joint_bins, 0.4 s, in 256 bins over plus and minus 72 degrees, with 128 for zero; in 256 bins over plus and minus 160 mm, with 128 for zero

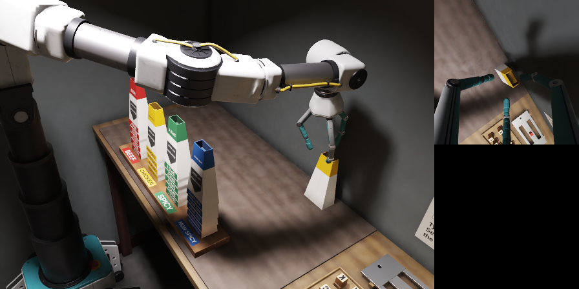R joints 73 53 -74 46 -97 70 -126, 700 -504 1009, 25 0 -97, 46 -88 11, 68, tips 0 -40 200, 35 20 200, -35 20 200. Torso joints 513. Base. Camera -37 -1039 1616, 46 67 -58, 84 -55 3

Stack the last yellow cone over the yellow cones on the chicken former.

128 126 128 123 128 128 125 99 128 128 128 128 128 128 128 128 128 128 128 128 128
